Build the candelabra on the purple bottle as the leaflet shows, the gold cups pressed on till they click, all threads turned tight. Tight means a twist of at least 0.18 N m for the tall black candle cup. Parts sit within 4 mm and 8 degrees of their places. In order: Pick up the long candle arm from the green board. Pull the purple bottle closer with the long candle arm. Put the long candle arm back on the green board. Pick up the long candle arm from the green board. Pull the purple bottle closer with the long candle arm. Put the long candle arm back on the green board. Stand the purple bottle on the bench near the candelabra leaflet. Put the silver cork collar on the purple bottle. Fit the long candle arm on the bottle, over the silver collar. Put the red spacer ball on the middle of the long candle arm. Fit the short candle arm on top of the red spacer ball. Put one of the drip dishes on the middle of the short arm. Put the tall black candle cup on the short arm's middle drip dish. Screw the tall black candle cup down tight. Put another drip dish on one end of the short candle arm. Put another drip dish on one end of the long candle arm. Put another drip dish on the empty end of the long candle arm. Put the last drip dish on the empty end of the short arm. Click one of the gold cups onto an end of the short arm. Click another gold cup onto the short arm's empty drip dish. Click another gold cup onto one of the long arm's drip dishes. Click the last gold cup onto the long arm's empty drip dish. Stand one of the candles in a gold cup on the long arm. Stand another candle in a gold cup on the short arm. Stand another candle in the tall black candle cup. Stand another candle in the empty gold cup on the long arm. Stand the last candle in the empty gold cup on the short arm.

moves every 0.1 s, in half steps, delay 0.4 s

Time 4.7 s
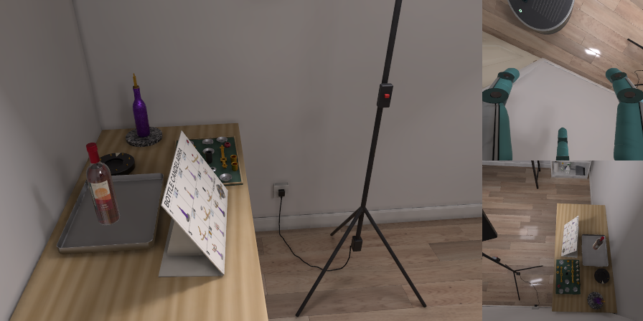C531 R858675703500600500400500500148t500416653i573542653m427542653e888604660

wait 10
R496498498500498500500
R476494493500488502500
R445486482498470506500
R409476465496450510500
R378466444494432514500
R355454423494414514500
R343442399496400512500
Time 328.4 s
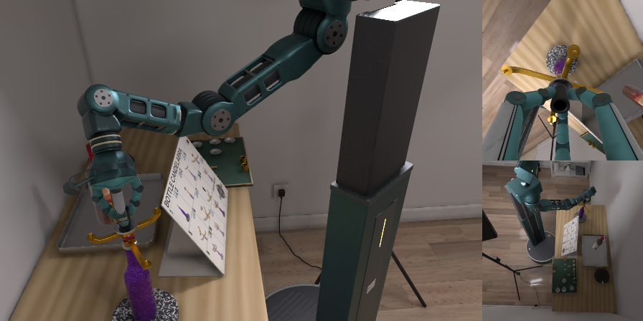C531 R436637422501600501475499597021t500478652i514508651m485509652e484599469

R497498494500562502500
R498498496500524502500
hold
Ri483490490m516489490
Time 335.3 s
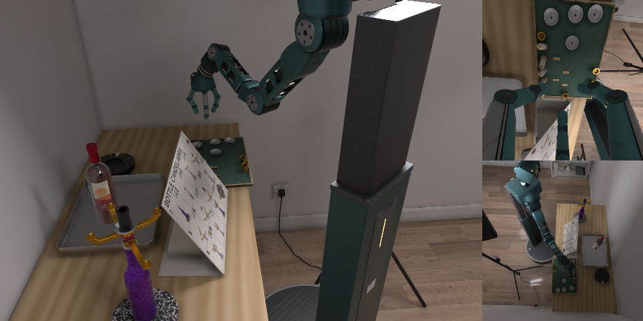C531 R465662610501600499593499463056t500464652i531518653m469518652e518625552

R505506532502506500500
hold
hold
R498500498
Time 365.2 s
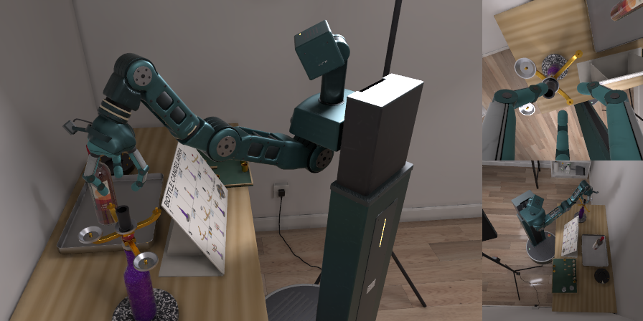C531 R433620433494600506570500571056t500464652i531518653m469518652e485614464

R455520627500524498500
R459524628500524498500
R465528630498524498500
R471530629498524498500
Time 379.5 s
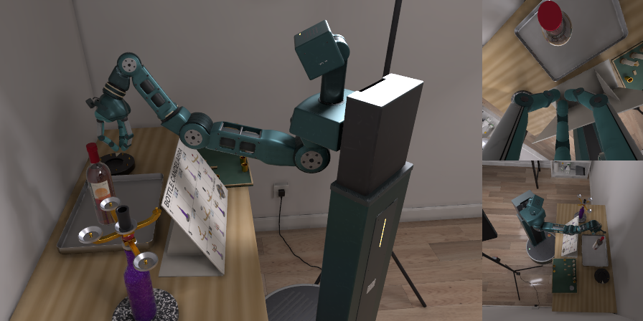C531 R410644515503600496588499548009t500487652i511506652m489506652e467636519

R531540620504524500500t500499501i500500501m499500501
R535544619502526500500t500498502i503502502m497502502
R537544617504526502500t500499501
R538546615504526504500
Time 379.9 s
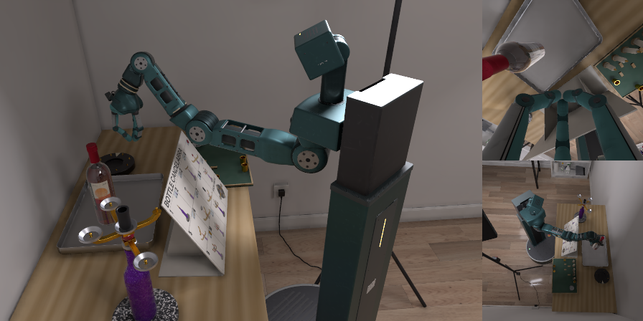C531 R413651541503600497594498533002t500489651i507504650m492504650e470642534

R540548613504526504500
R542550613504528504500
R542552613506528503500
R542552611507528505500
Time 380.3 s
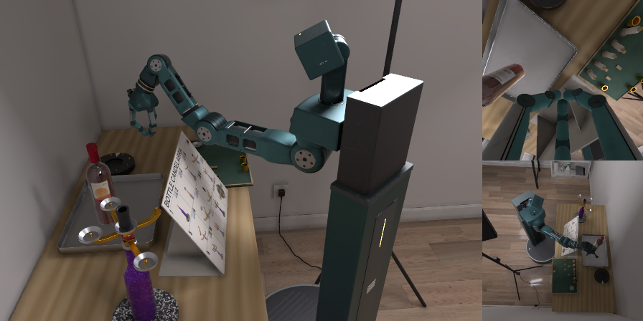C531 R420660566502600498599498515007t500488653i510506652m490506652e476650548

R542554609507528505500
R540556611507528507500
R536558611507528507500
R536558611509528507500
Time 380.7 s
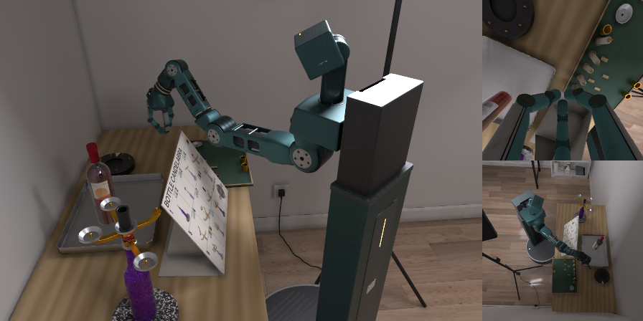C531 R428670589499600501600501496008t500488653i510506652m490506652e484658559

R534558609509528509500
R532560608511528511500
R529560602511526511500
R526556592509524511500
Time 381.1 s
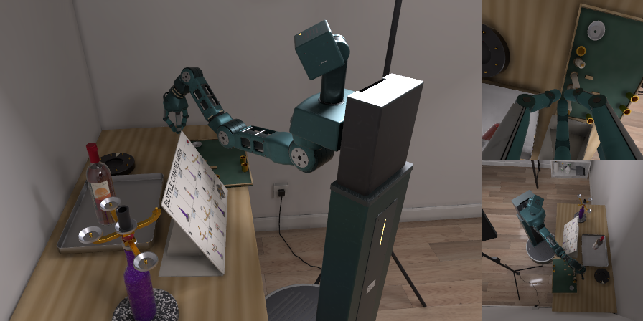C531 R436682613495600505597506476008t500488653i510506652m490506652e493665567

R523548576509520511500
R517538561507516509500
R512528543507512507500
R507516530505508506500
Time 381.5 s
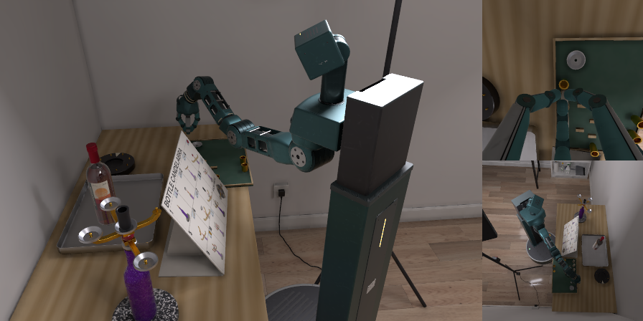C531 R443694635491599513590514458008t500488653i510506652m490506652e501668573

R503510514
hold
hold
hold
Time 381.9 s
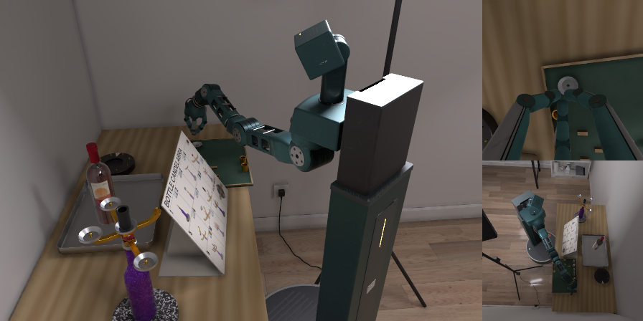C531 R447703649486597518583521448008t500488653i510506652m490506652e505668576

hold
R500514500
R502530500500502500500
R504544500
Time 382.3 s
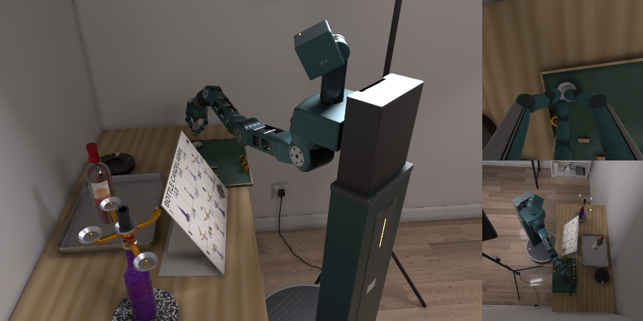C531 R448704650485597520582523447008t500488653i510506652m490506652e506668576

R502548500
R502542500
R500532500
R500520500
R500516500
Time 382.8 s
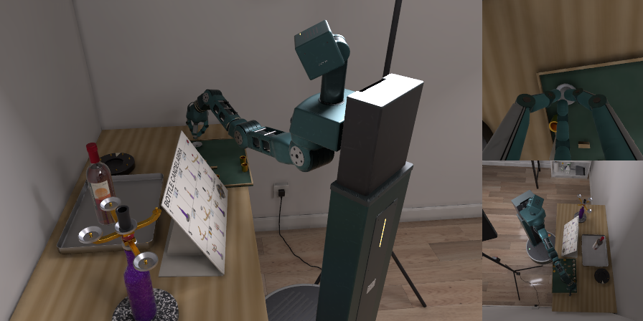C531 R448709650485597520581523446008t500488653i510506652m490506652e506671576

hold
R500504500
hold
Ri501501500
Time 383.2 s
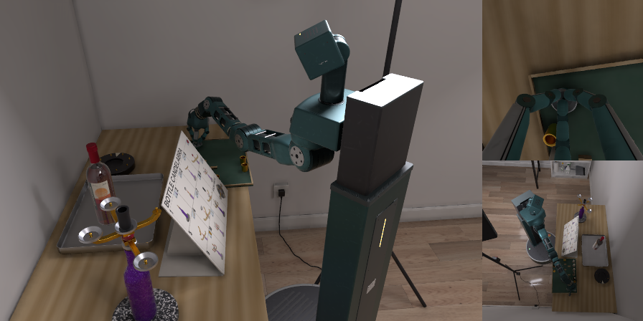C531 R448716650485597520581523446008t500488653i510506652m490506652e506673575

hold
R504504496500500498500i502501501
R509504489
R518504480t500499500
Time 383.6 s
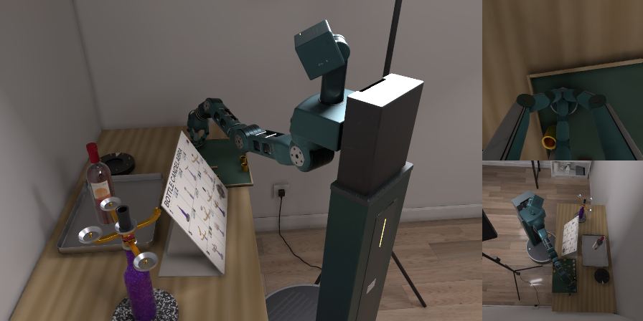C531 R448717650485597520581523446007t500488653i510506652m490506652e507674575

R524502474i502501501
R531502467
R535502463i502501501
R537504461m497502501
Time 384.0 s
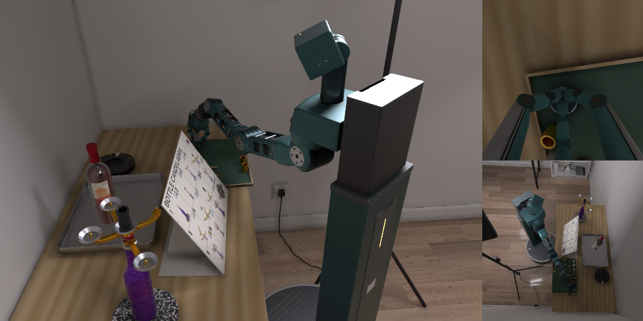C531 R449717649486597520581523446007t500488652i510506652m490506652e507676574

R533502463i502501501m497502502
R527500467i500500499m499501501
R524500474i499500499
R516500480
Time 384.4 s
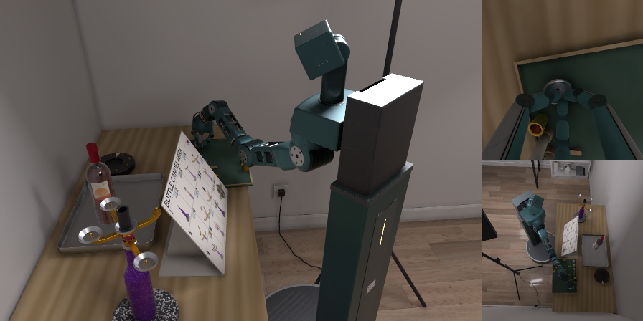C531 R455717643486597520581523446007t500487652i510506652m491505651e510688570

R511498489
R505494493m501500499
R502488498
R500480500
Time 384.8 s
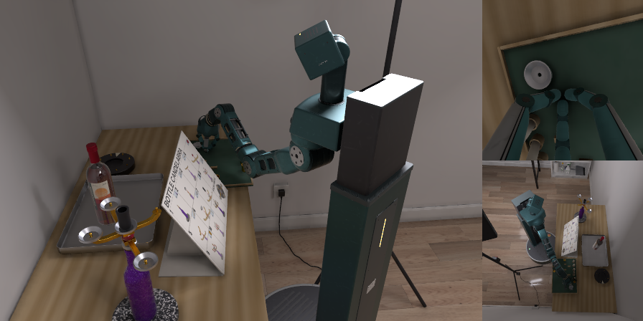C531 R461718636486597520581523446010t500487652i511506652m488507653e514697566

R498474500t500497500i503501500m497502500
R498476498493500495500t500492500i507504500m492505500
R496480496487502491500t500487500i512507500m488507500
R496482496483504487500t500484500i515509500m485508500
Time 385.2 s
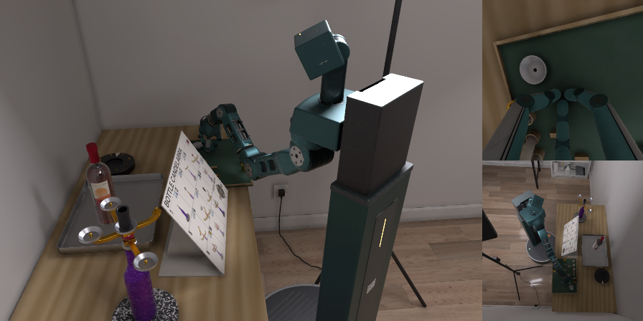C531 R462717635486597520581523446009t500487652i511506652m489506652e515698565

R498484496481506486500t500484500i514508501m486508501
R498484496483506487500t500490500
R498486496485504491500i505503500m495503500
R498490498489504493500
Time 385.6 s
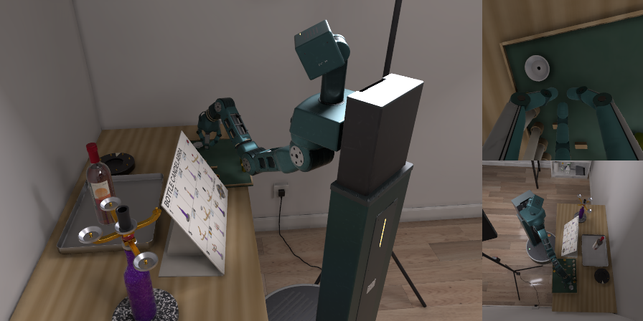C531 R462712634489598516582518445024t500479653i517510652m483510652e512693568

R498494498493502495500
hold
hold
R500500500500500500500
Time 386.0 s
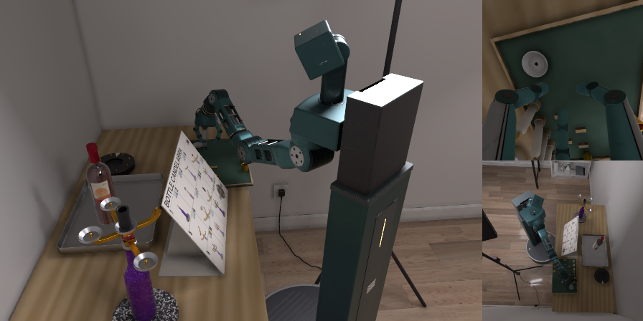C531 R461709633498600504581504441054t500464653i530517653m470518653e509683572

hold
Rt500497500i502501500m498501500
Rt500492500i507504500m493504500
R500500502t500487500i512507500m488507500
R498500504498502500500t500484500i515508500m485509500
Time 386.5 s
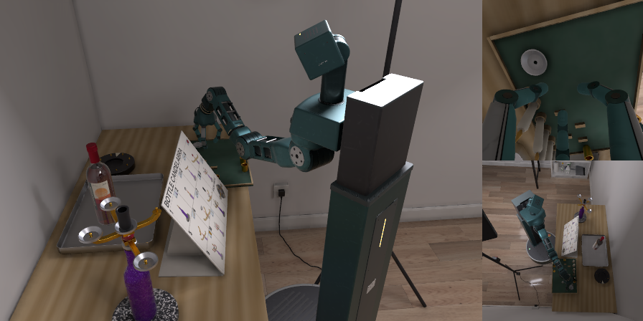C531 R461708633501600500580500440056t500464653i531518652m469518652e507680573

R497500506t500483500i516509500m484509500
R495500509t500483500i516509500m484509500
R495502509t500484500i515509500m485508500
R493502511502502502500
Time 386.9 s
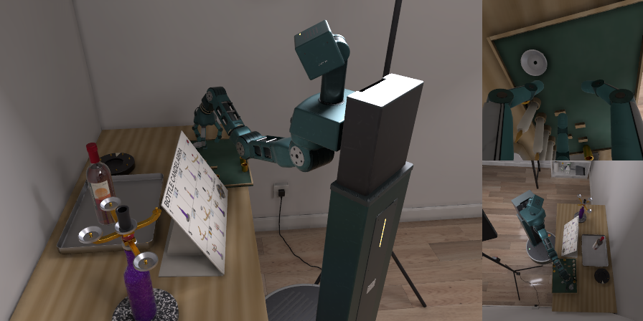C531 R461708633501600500580500440076t500453653i540523652m460523653e507680573

R493502511
R493504511500504500500
R493504513
R491504513500502500500
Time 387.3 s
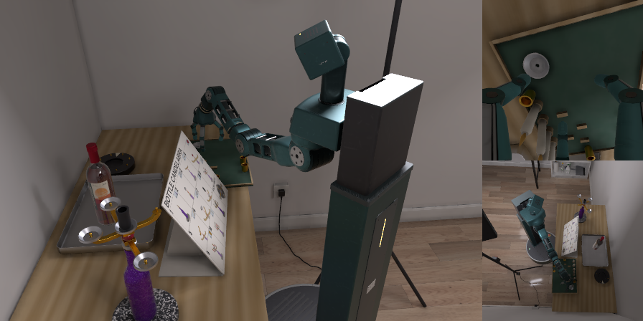C531 R460708635500600499579499439120t500432653i559534653m441534653e507677574

R491504513502502500500
R493504511500504500500
R493504511
R493506511
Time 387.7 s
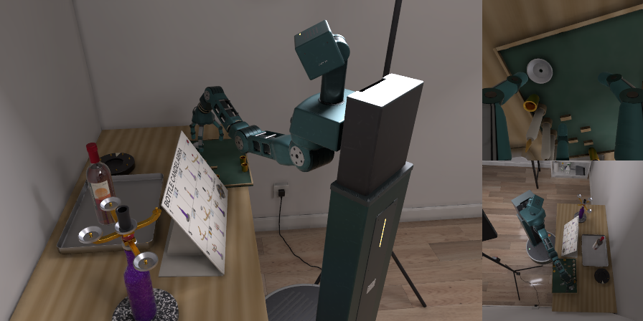C531 R459709637500600500578499437126t500429653i562536653m438536653e506674574

R493506511502502500500
R495506509
R495506507
R496506504
